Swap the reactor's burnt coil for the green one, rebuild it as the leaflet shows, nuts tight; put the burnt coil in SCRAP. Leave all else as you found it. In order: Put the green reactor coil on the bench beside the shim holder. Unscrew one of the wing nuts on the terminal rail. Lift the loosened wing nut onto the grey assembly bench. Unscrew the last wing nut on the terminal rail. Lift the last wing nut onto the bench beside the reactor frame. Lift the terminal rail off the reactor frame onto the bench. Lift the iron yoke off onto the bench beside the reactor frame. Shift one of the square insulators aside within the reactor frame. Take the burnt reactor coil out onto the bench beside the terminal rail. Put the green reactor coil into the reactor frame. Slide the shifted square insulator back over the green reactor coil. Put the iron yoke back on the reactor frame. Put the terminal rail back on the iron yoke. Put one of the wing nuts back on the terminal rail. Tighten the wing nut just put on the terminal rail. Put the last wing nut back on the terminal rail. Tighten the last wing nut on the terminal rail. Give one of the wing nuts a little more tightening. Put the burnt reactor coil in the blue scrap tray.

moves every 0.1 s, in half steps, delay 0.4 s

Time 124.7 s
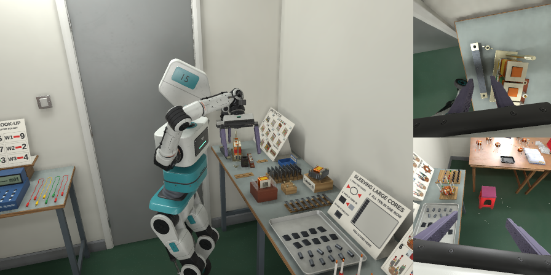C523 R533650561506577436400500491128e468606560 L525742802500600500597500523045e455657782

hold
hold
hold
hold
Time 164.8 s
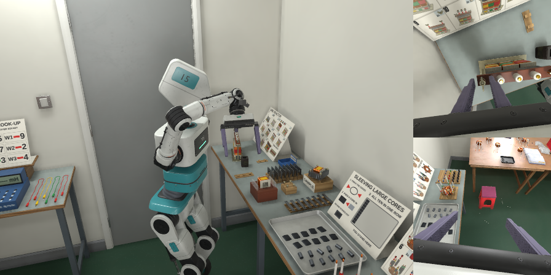C523 R533650561506577436400500491128e468606560 L546726820500600500500500400038e478658789

L475502523
L485500532
L499500535
L509500539
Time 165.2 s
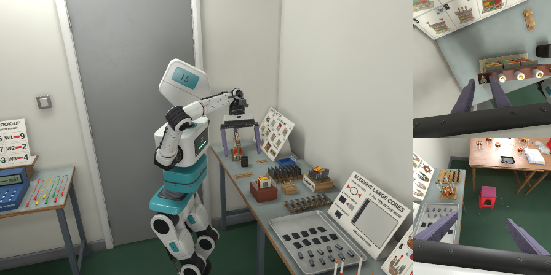C523 R533650561506577436400500491128e468606560 L544727821500600500500500400038e477657788

L524500529
L537502511
L545500499
L545500493
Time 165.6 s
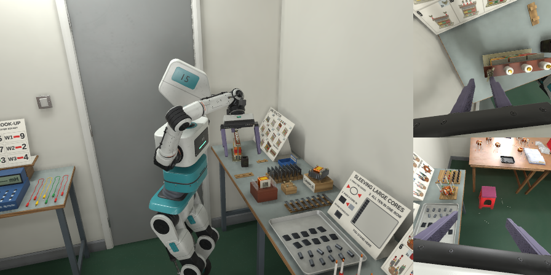C523 R533650561506577436400500491128e468606560 L541727827500600500499500400039e477658788

L533502480
L518500469
L502500462
L491500461
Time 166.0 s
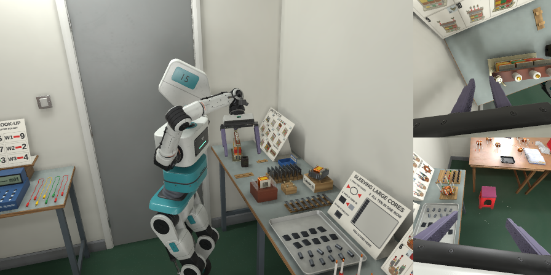C523 R533650561506577436400500491128e468606560 L547727831499600500499500400038e485659789

L476500471e463500500
L463498489
L455498501
L453500506498500501500
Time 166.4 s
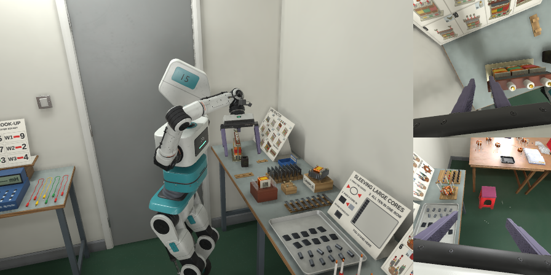C523 R533650561506577436400500491128e468606560 L552727826500600501500501400037e486659789

L465500520
L485500532
L498500538
L511500539
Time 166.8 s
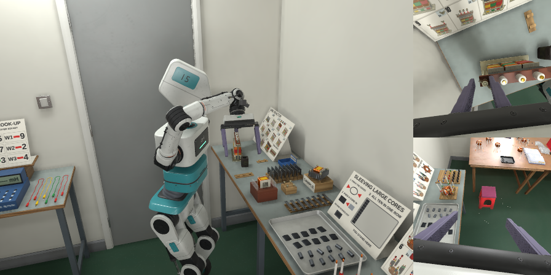C523 R533650561506577436400500491128e468606560 L546727822500600501499501400038e478658789

L526500528
L539502511
L543502500
L545500495
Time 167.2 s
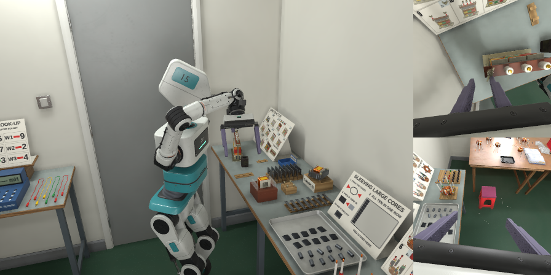C523 R533650561506577436400500491128e468606560 L541727827500600499499499400039e477659788

L534500482
L517500467
L502500461
L492500462
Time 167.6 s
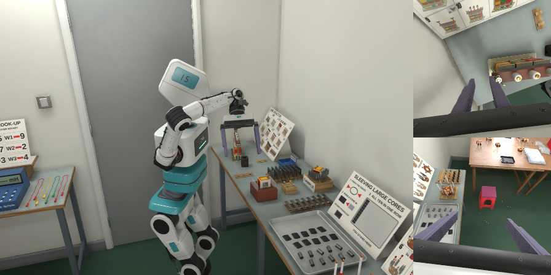C523 R533650561506577436400500491128e468606560 L547727830500600499499499400038e485660789

L492500475
hold
hold
hold
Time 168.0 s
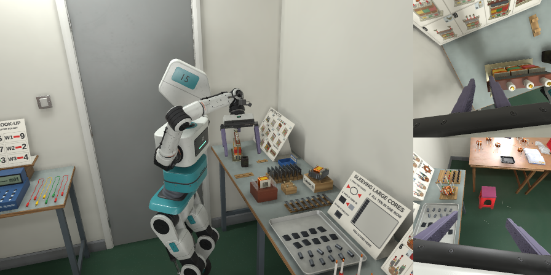C523 R533650561506577436400500491128e468606561 L552727825500600500499500400037e486660789

L482500498
L462500498
L453500501
L455500507
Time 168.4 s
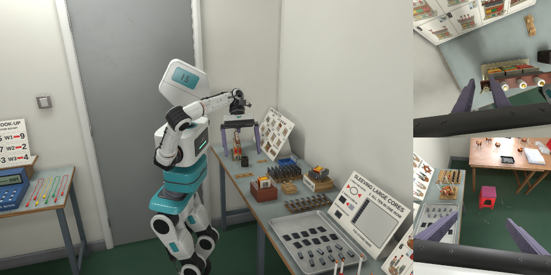C523 R533650561506577436400500491128e468606560 L551727822500600500499500400038e483659789

L467498520
L483500533
L498500538
L511500539
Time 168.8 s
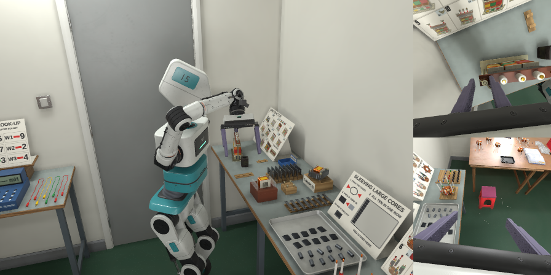C523 R533650561506577436400500491128e468606560 L545727822500600500500500400038e478658789

L526500526
L539502511
L545500499
L545500493
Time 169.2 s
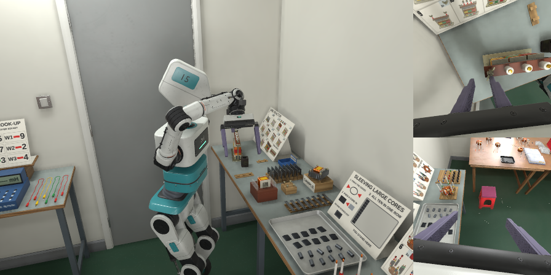C523 R533650561506577436400500491128e468606560 L541727827500600499499499400039e477658788

L533502480
L517500467
L502498462
L490498463
